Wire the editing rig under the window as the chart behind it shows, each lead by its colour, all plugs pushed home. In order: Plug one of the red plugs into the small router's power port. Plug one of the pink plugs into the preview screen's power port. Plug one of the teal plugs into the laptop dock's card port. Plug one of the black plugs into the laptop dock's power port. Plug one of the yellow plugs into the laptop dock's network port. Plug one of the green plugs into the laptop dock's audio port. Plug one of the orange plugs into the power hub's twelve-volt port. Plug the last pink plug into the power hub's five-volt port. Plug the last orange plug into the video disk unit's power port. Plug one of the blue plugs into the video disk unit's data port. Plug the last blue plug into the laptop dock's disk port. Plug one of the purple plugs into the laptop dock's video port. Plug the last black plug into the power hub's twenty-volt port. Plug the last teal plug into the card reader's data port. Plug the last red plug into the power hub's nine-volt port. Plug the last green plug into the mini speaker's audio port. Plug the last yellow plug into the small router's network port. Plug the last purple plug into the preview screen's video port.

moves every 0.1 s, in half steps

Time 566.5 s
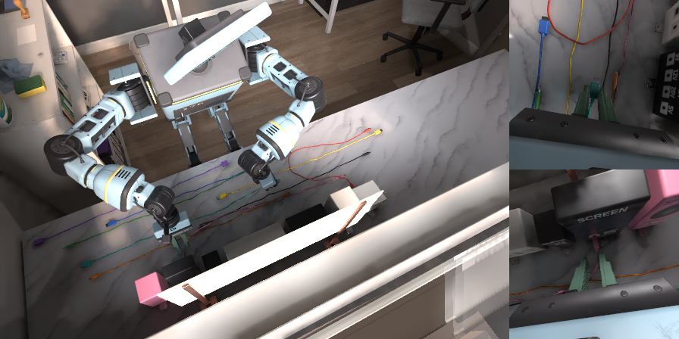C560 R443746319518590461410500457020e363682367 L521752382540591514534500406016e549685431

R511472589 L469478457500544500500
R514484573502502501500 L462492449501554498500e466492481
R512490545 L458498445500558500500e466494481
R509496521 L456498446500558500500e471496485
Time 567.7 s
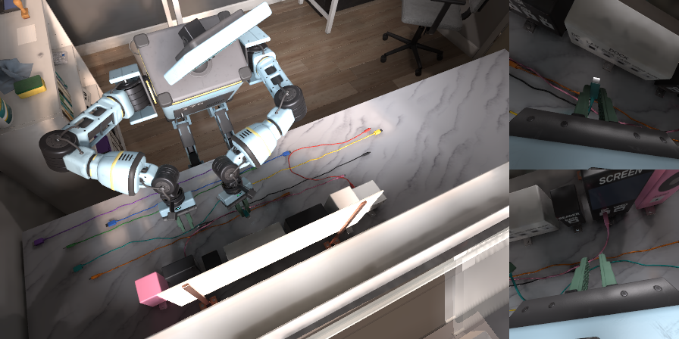C560 R446743332518591462409500458020e361678368 L493750348525591466419500441016e532686421

R499500502 L472506452498542499500
L485510456500530500500
L500514463500516500500
L507514474
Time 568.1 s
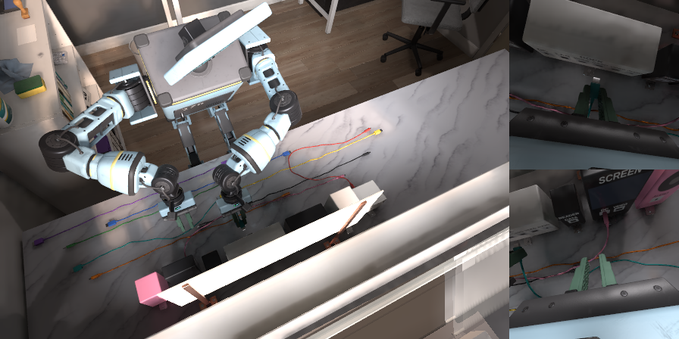C560 R445743333518591462409500458020e361679368 L491753339519591462410501457016e528689419

L505510485
L502504494
L501500498
hold
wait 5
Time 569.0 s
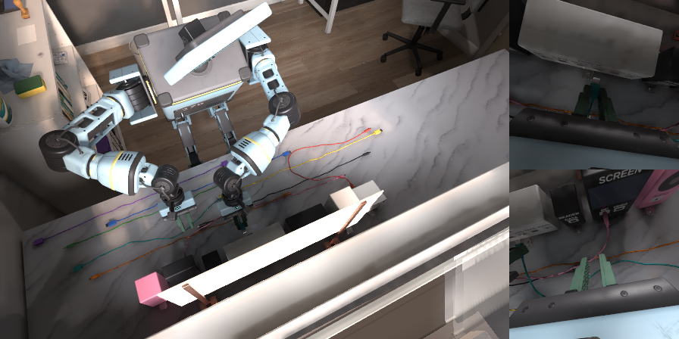C560 R445743333518591462409500458020e361679368 L492754338519591462410501457016e527691419

L502506494499500502500
L505514491
L505518488
L505516488
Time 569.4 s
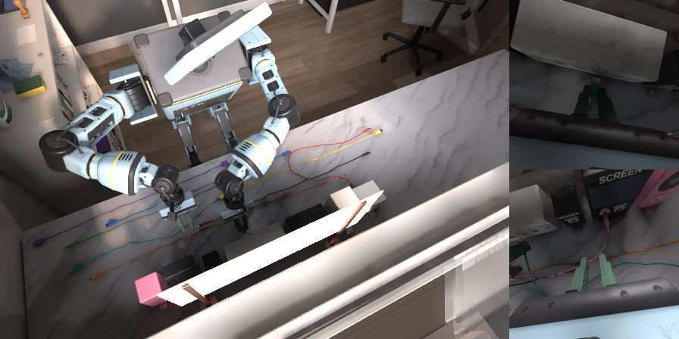C560 R446743333518591462409500458020e361679368 L493756336518591462410500457016e526693418

L505510488
L506504487
L506500487
L505500488
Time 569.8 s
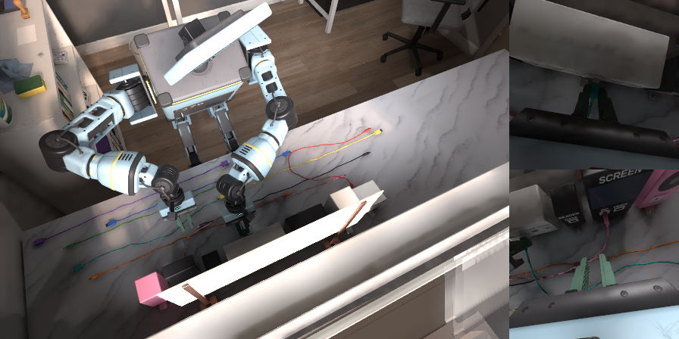C560 R445743333518591462409500458020e361679368 L494757333518591462410500457016e525695418

hold
hold
hold
L506498487
L511498478
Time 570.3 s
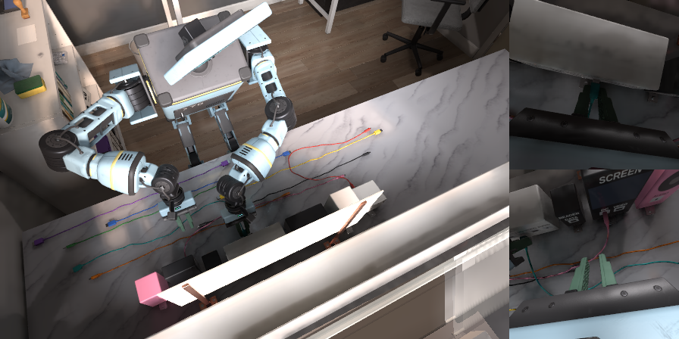C560 R445743333518591462409500458020e361679368 L494757332518591463410500457016e524695417

L511498481
hold
L504498495
L502498501
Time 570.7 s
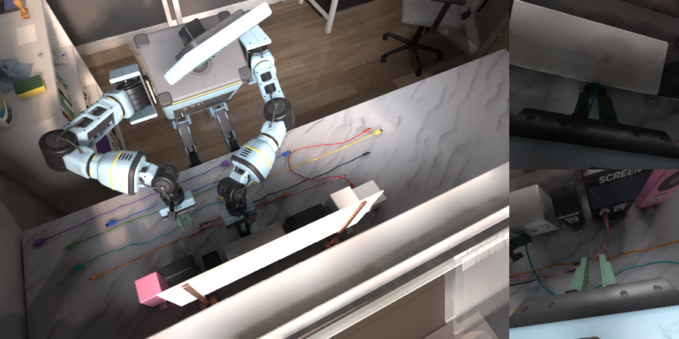C560 R445743333518591462409500458020e361679368 L494757331518591463410500457016e523696417

L500498503
L500498503500500500500
hold
hold
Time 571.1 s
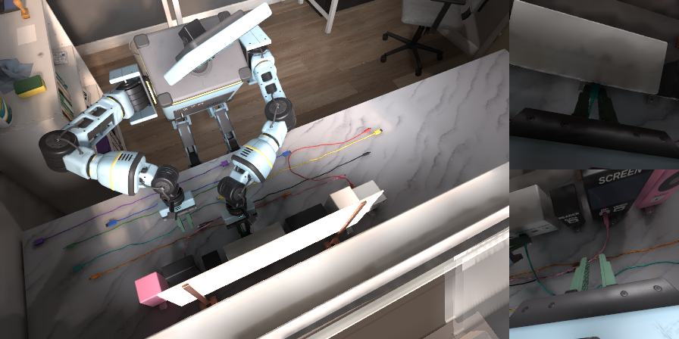C560 R445743332518591462409500458020e361679368 L494758331518591462410500457016e524696417

L500500500500500500500
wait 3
L502500501500500500510
L502500501500500500508
hold
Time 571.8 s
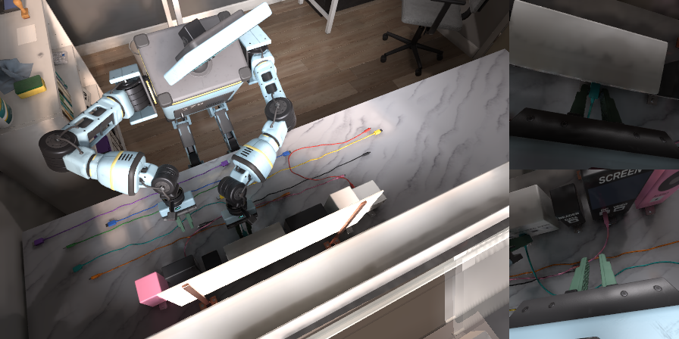C560 R445743333518591462409500458020e361679368 L495758331518591462410499457026e524696418

hold
hold
R498500499500496500500 L499496502
R493500496500492500500 L497490503
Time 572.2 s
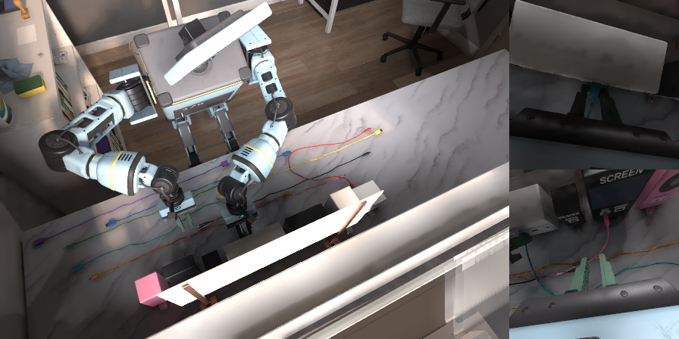C560 R445743332518591462410500456020e361679368 L495757332518591462410499457024e524696418

R481500491500482500500 L494478510
R466500487500468500500 L489468522
R453500481501454498500 L481460534500504500500
R446500477501446498500 L473458540500512500500
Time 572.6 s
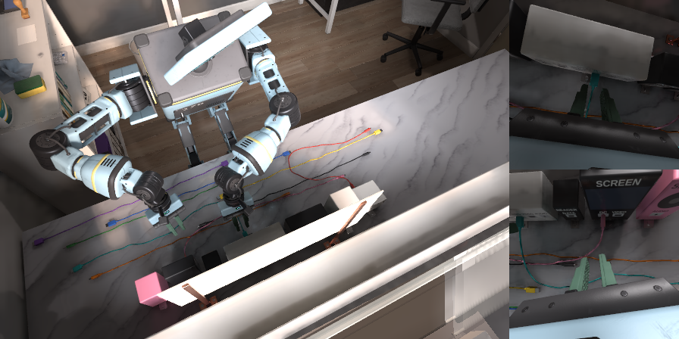C560 R437743329528591469425500433020e351682371 L491749337517591461409499459024e527691419

R443502474500444500500 L464470532501526498500
R443502474500442500500e471516515 L459486520501540498500e513486506
R446500477500446500500e465514520 L455496509502550501500e513498503
R453498481498454499500 L455498503502556501500e509506502
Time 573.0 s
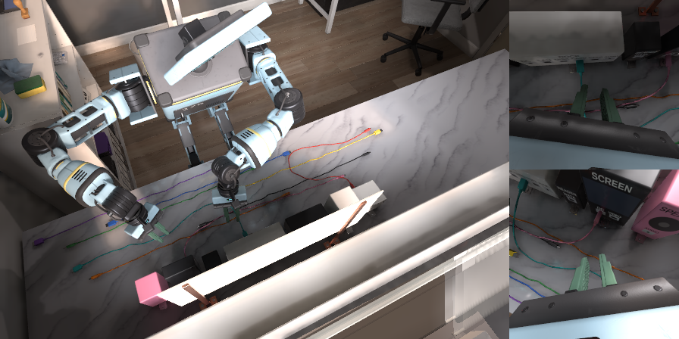C560 R425743324539591482458500409020e341687377 L482746341504591458400500490024e531688421

R468502488500468500500 L453502502500558500500e506514500
R482502493500484500500 L455504503500558500500e504518498
R493500496499494502500 L456502502502558501500e498520496
L456498502500558500500e494514498
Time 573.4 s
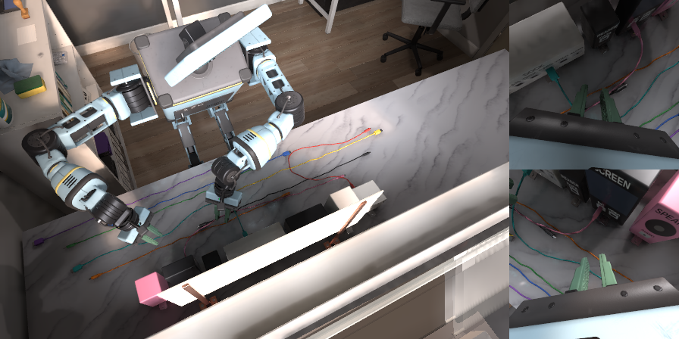C560 R422743322540590486468500405020e339690378 L472747341486591461406500534024e532691420

L455500503500558500500
L454502505500558500500
R499504502 L455506506500558500500
L456500505500558500500
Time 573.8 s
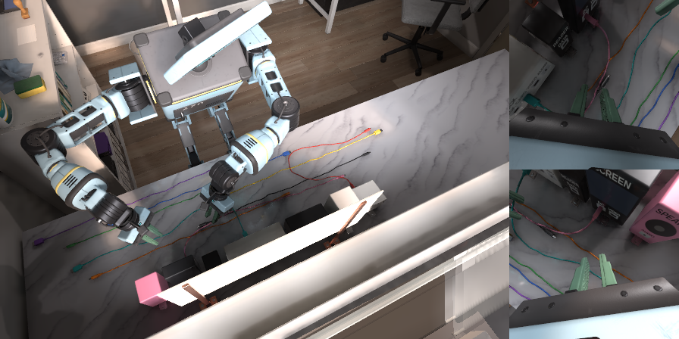C560 R422743322540591486468500405020e339688378 L463747343470591470429500570024e528696419

L459500504500554500500
L465500504500546500500
L479502503500532500500
L489500501500518500500
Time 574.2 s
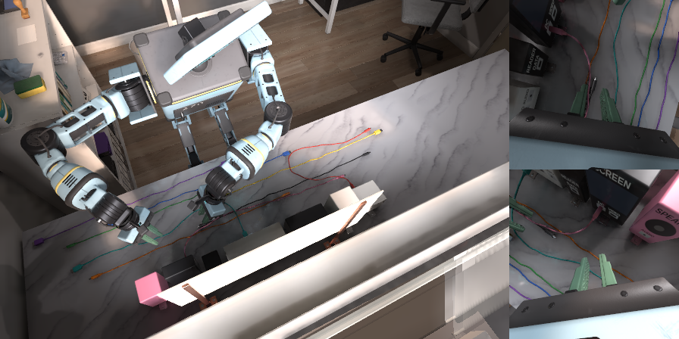C560 R422743322540591486468500405020e339688378 L456747343463591481453499588024e521700417

L494500500
hold
hold
hold
hold
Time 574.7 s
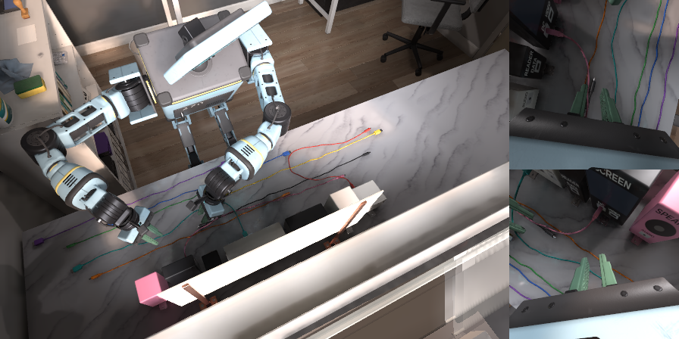C560 R422743322540591486468500405020e339688378 L456747343463591481454500589024e520700417

L490512496500502500495
L477526493
L461548490499504502500e463520494
L457562489
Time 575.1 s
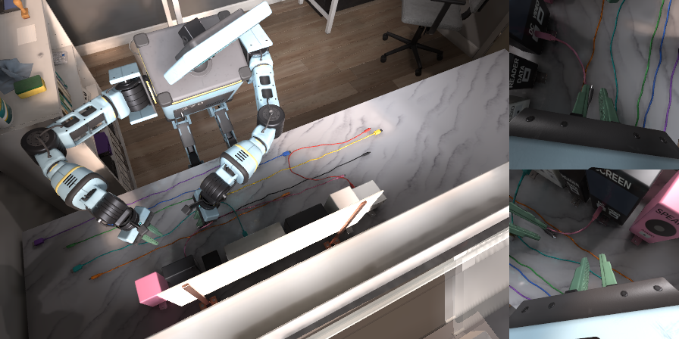C560 R422743322540591486468500405020e339688378 L450755342462591482456500590019e515703416

L470564492498502499500
L487552497
L500532497
L503516497
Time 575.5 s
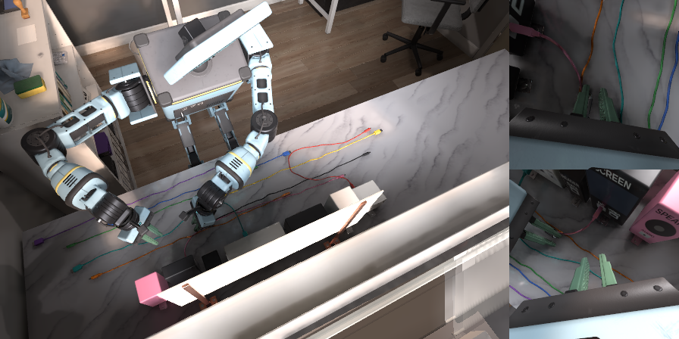C560 R422743322540591486468500405020e339688378 L447764341462591481457500590019e510709415

L505508497
L511508496
L521508500
L530506508
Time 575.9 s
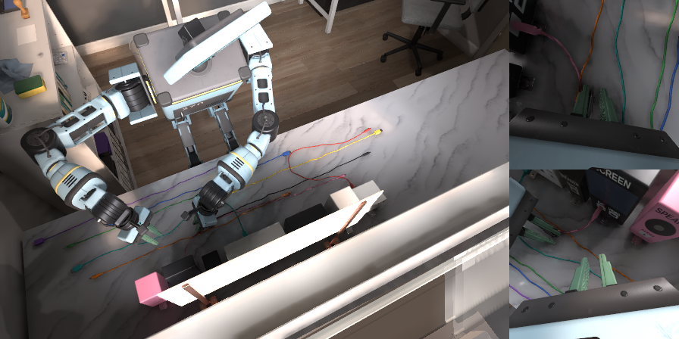C560 R421743322540591486468500405020e339688378 L449764341462590481457501590019e511709415

L534508513
L531508513
L522508508
hold
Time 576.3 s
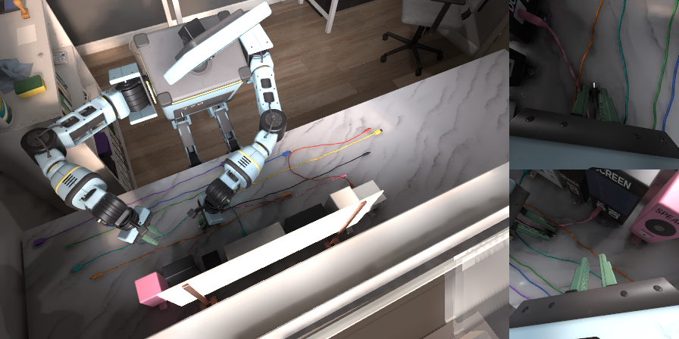C560 R421743322540591486468500405020e339688378 L453764342461590480457501590019e518709416

hold
hold
hold
hold
hold
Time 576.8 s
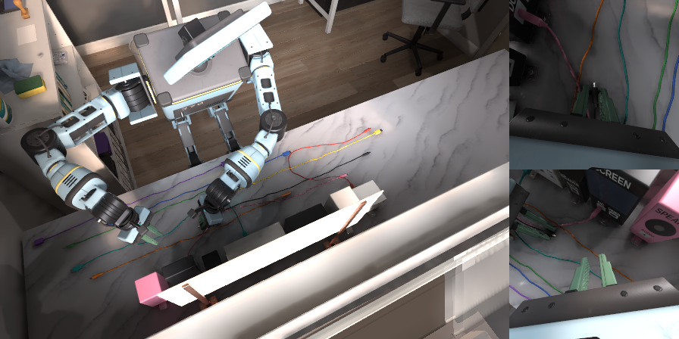C560 R422743322540591486468500405020e339688378 L453764342461590480457501590019e518709416

L507510504504498498481
hold
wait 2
L503506503
L503502503
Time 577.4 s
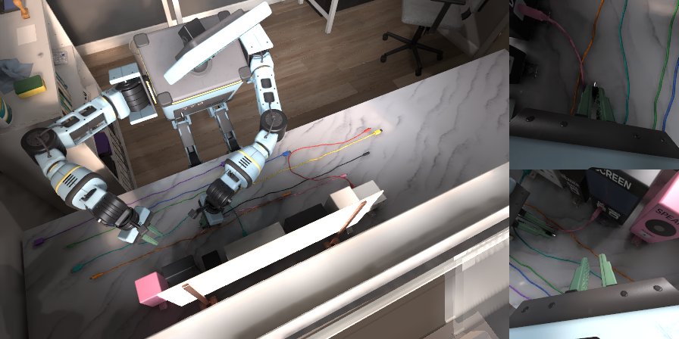C560 R422743322540591486468500405020e339688378 L454764343462590481457501590010e518710417

L503498503
L503478503
L503452500e507468498
L510440501500492500500e519460503
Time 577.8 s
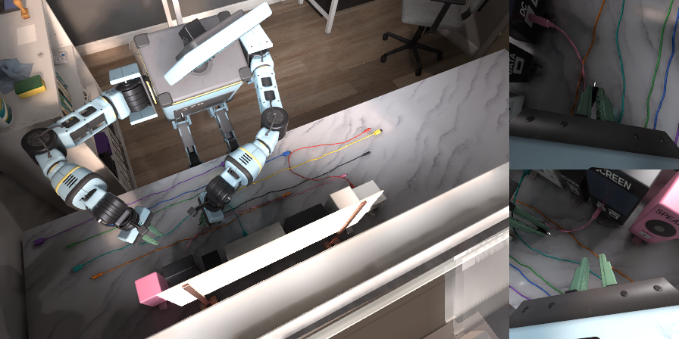C560 R422743322540591486468500405020e339689378 L455758343462591481456500590010e519706416

R500500500 L523446504500482500500e533462508
L542460507500468500500
L559482511502454501500
L570492513502446501500
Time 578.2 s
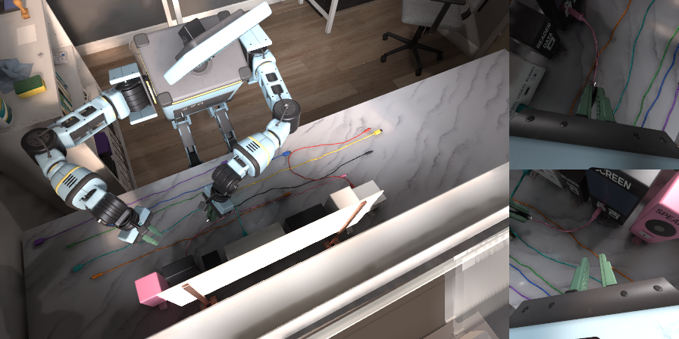C560 R422743322540591486468500405020e339688378 L465751345469591471433500574010e529699419

L575498514500444500500
L576498516500442500500e556468527
L576500516502440501500
L578500514502440501500
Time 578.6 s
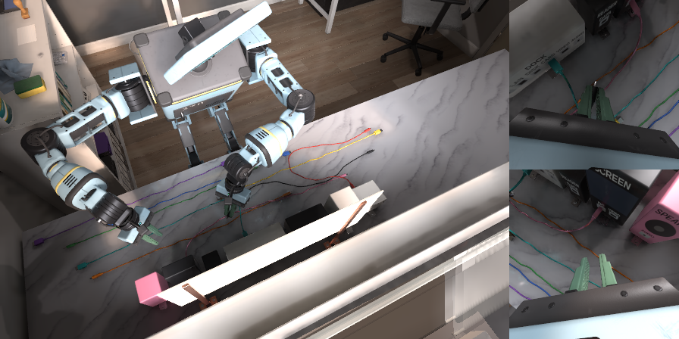C560 R422743322540591486468500405020e339688378 L481750348483590461407500538010e541693425

L576502516501442498500
L576500516501442498500
L578498517501440498500e527480521
L578498517500440500500e524482518
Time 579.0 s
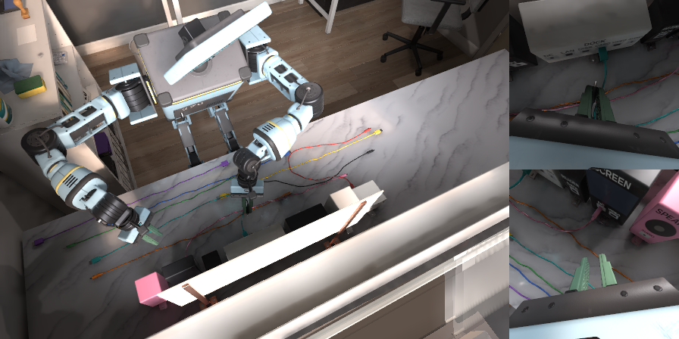C560 R422743322540591486468500405020e339688378 L498750352502590458400500494010e549690429

L575500517500442500500e521484518
L567502511500450500500
L558506500500458500500
L545518491503472500500
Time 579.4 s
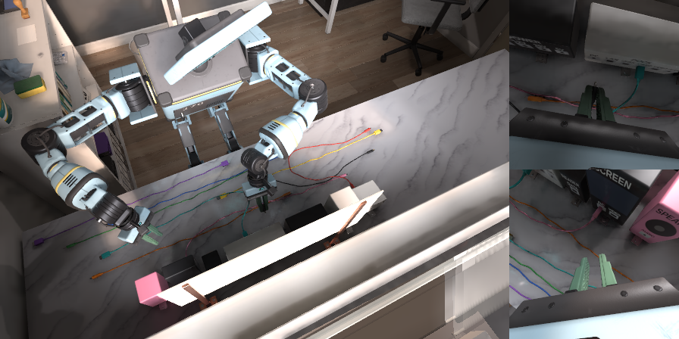C560 R422743322540591486468500405020e339689378 L512751353517591461408500460010e552689432

L528516480501488498500
L514514481
L506508487
L502504494
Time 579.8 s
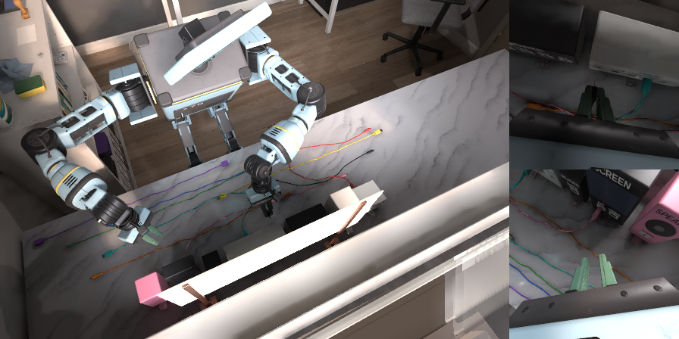C560 R422743322540591486468500405020e339689378 L515754350518591462409501458010e551691431

hold
L500500500
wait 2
L502506491499498502500
L507512482
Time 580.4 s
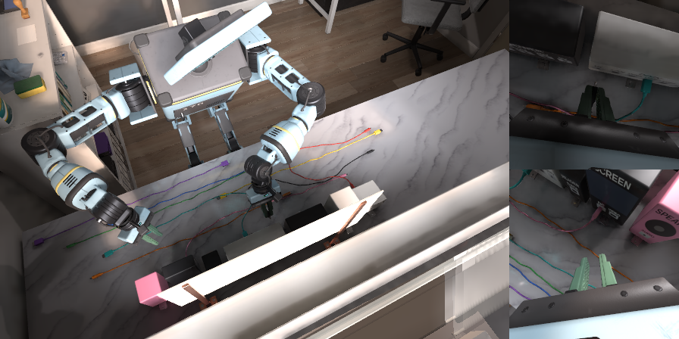C560 R422743322540591486468500405020e339689378 L515754349518591462410500457010e550691430

L509516481
L507516482
L506510484
L506502484
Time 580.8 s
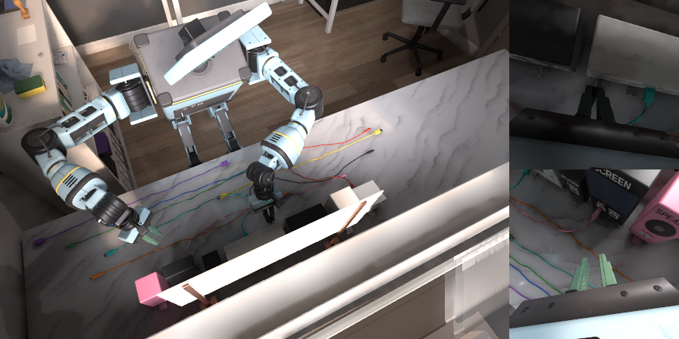C560 R422743322540591486468500405020e339689378 L517757345518591462410500457010e549694429

L507498485
L506500487
hold
hold
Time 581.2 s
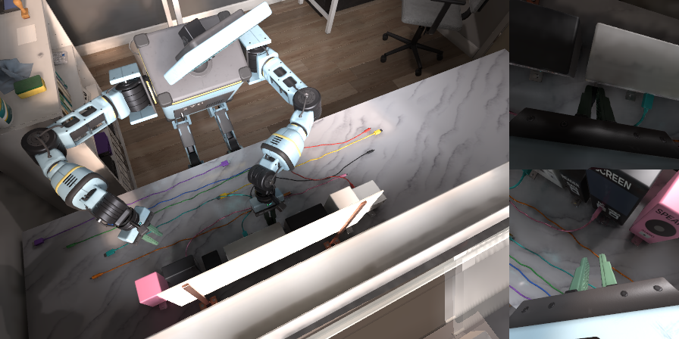C560 R422743322540591486468500405020e339689378 L518757343518591462410500457010e548695428

hold
L506500487e494494498
L511500478
L510500479
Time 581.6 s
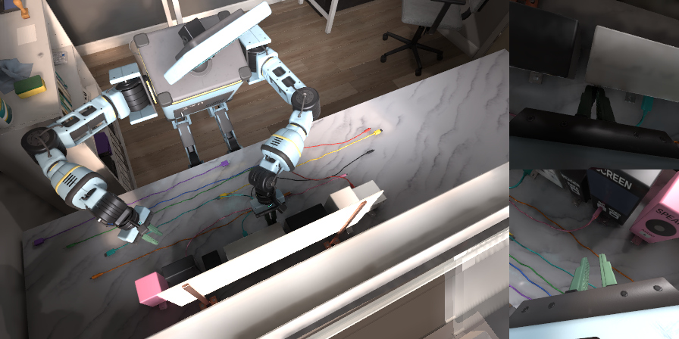C560 R422743323540591486468500405020e339689378 L519757341518591463410500457010e546694427

hold
L502500494
L500500500
hold
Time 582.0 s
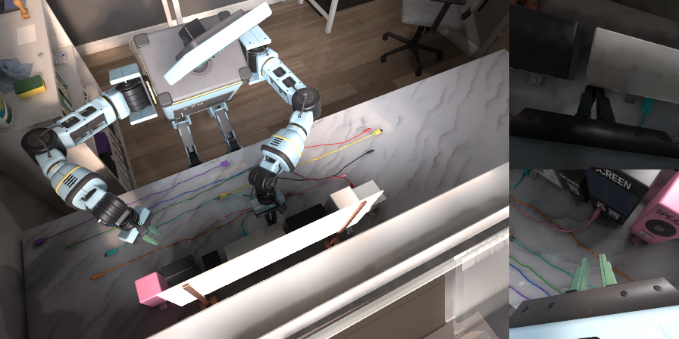C560 R422743322540591486468500405020e339689378 L519757341518591462410500457010e547694428

hold
hold
L500500500500500500513
hold
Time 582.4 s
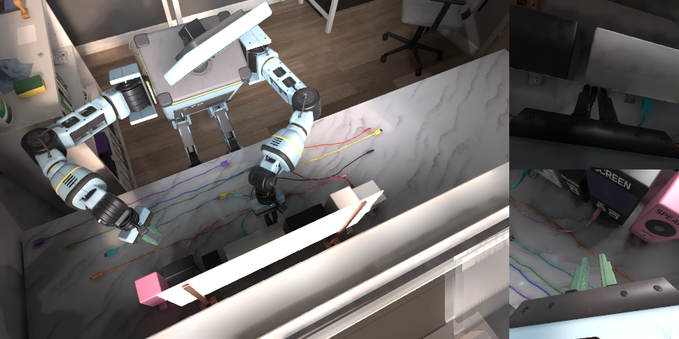C560 R422743322540591486468500405020e339689378 L519757341518591462410500457023e547694428

hold
hold
L500498500
L499494502
L496484507
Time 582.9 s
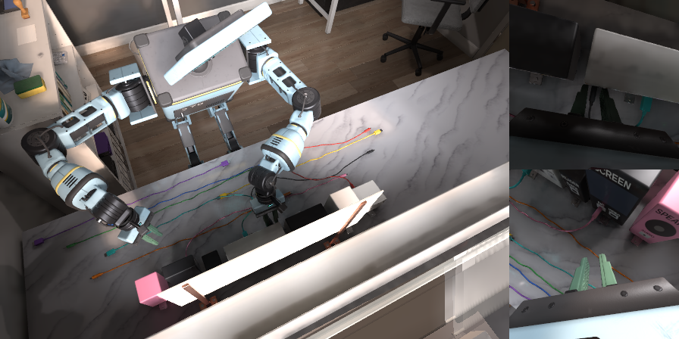C560 R422743322540591486468500405020e339689378 L519756342518591462410500457023e547694428

L491470519
L482460532500504500500
L470456543500510500500
Re500502500 L459466547500522500500e521472521
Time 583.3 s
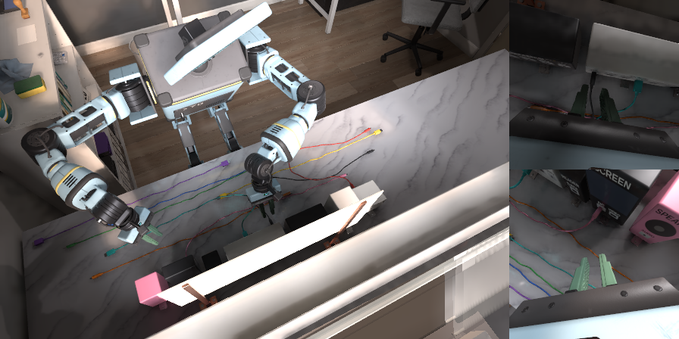C560 R422743322540591486468500405020e339689378 L514748349516590460408500462023e550689431

L449482541500538500500e520478517
L446494532502550501500
L442500527502556501500
L440500527500558500500
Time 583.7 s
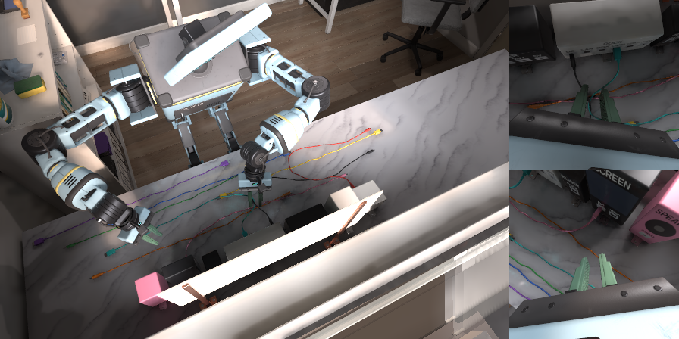C560 R422743322540591486468500405020e339689378 L501746356500591457400500499023e554687434

L440502527500560500500
L441502528500560500500e505506504
Re500498500 L441500528502558501500
L440500527500558500500
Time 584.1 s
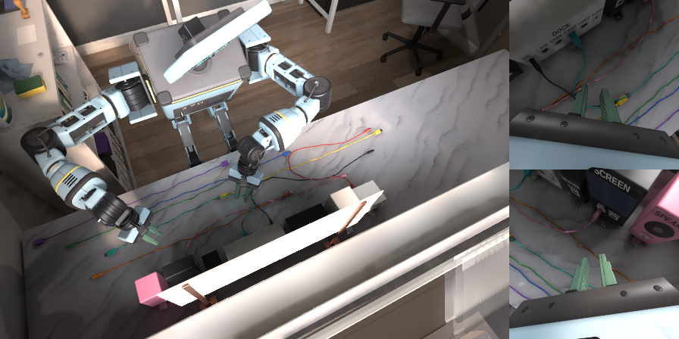C560 R422743322540591486468500405020e339688378 L489747362482591462409500542023e555689435

L440506530500560500500e494514492
L441496528500560500500
L443502530502558501500
L445502527500556500500
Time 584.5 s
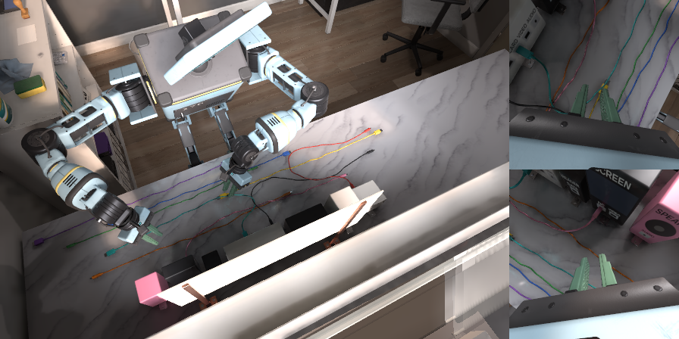C560 R422743322540591486468500405020e339689378 L476747369467591473437500577023e553692433

L451502526500550500500
L463500521500536500500
L480500511500522500500
L492500503500510500500
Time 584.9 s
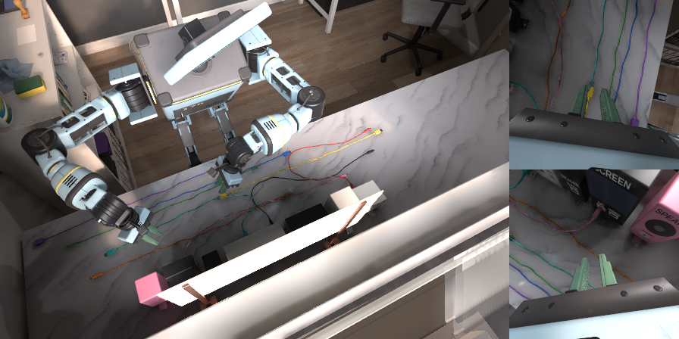C560 R422743322540591486468500405020e339689378 L469747372462591482457500590023e550695430

hold
hold
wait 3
L489512498500500500477e490496494
L473526495500498500500
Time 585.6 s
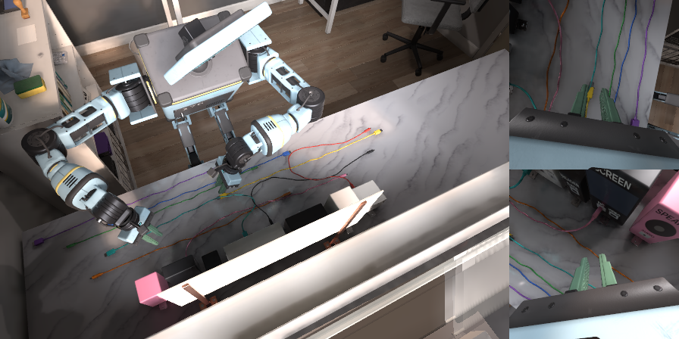C560 R422743322540591486468500405020e339689378 L468748372462591482457500590022e549695429

L457544492500496500500
L451560489500494500500
L465560491
L485554495
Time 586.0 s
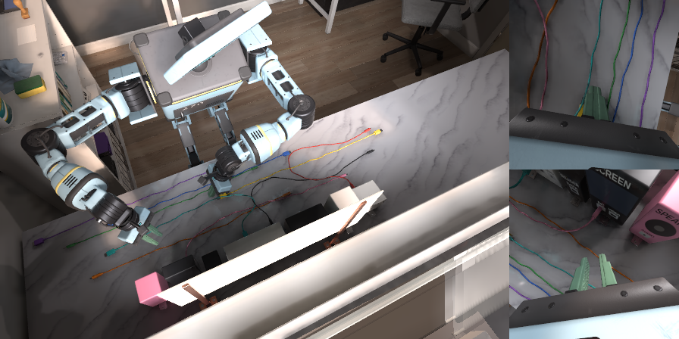C560 R422743322540591486468500405020e339689378 L459759370462591481455500589000e542701425

L497538500
L500522500
hold
hold
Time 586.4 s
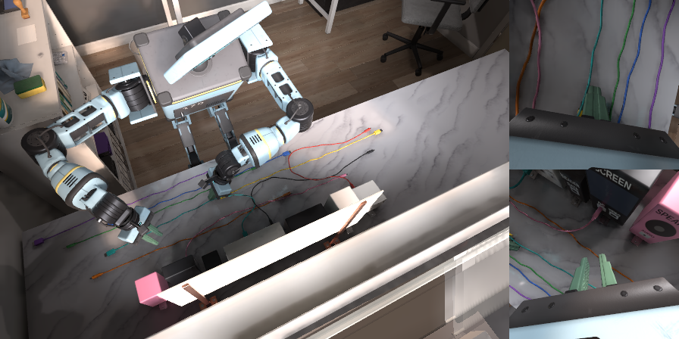C560 R422743322540591486468500405020e339689378 L459764370462591481454500589000e541704425

hold
L500500500
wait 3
L500500500500500500523
hold
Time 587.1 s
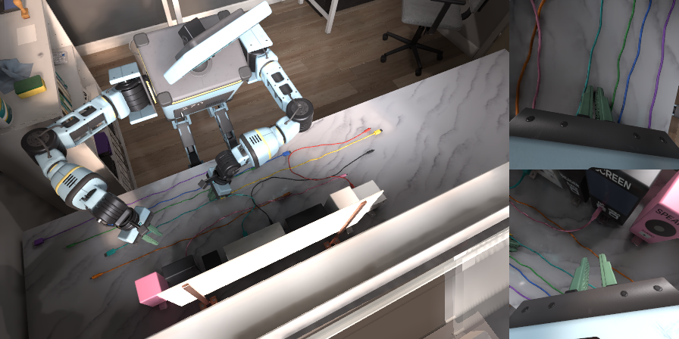C560 R422743322540591486468500405020e339689378 L459764370462591481454500589013e541704425

hold
hold
L501502496
L502502494
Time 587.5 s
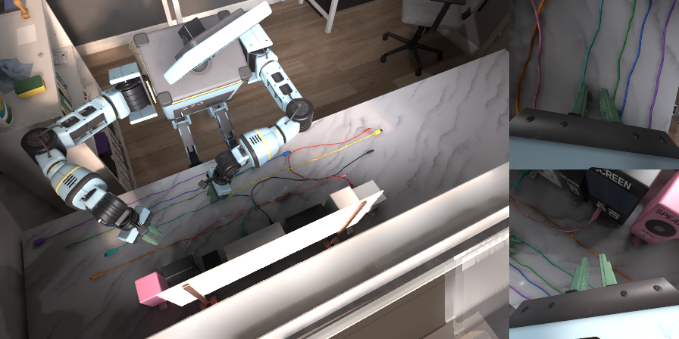C560 R422743322540591486468500405020e339689378 L459764370462591481454500589023e541704425

L504502490
L509502484
L512500486
L517500496
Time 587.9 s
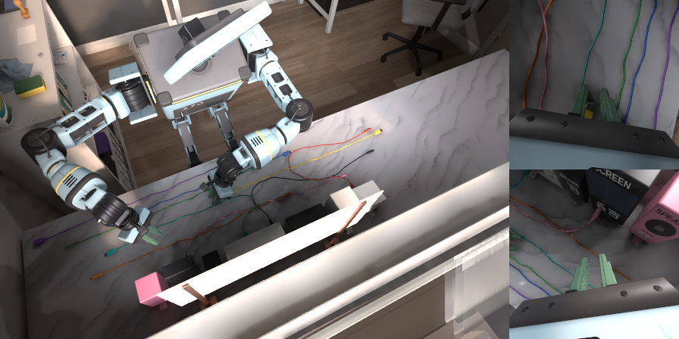C560 R422743322540591486468500405020e339689378 L461764368463591481454500589023e541704424

L522500506
L525500514
L528500516
L529500515
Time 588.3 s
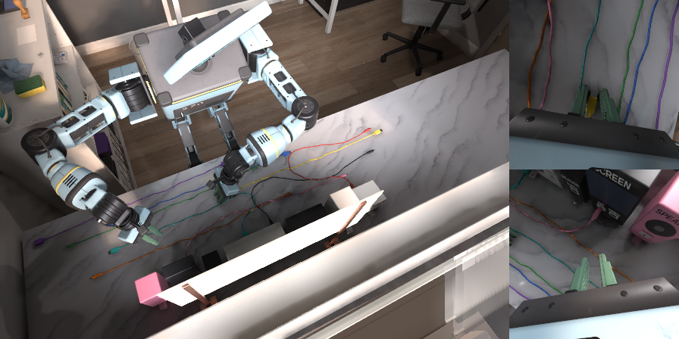C560 R422743322540591486468500405020e339689378 L467764370462591481454500589023e546705427

L528500514
L524502512
L518502510e516494512
L510504506
